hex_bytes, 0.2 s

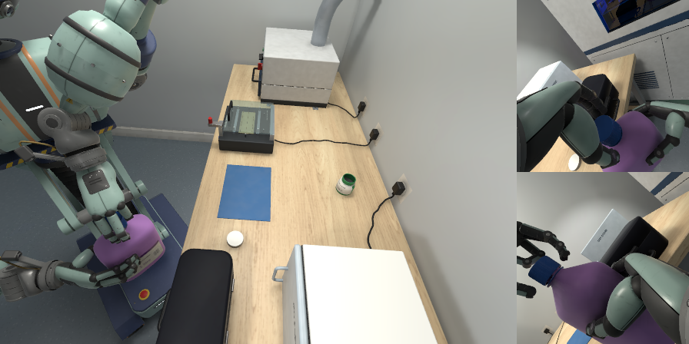R -304 570 247, 65 1 76, 76 1 -65, 70, tips 15 7 124, 20 92 125, 3 92 126, -13 92 122. L -284 468 258, 0 100 1, -58 -1 82, 62, tips 15 -8 124, 24 -85 125, 6 -85 125, -10 -40 66. Camera 697, 4 74 67, 100 -5 0

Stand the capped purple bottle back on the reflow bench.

8008008008008008006E88008008008008008008008008008008008008008008008008008006958027C28008008328007FF83F800800800800
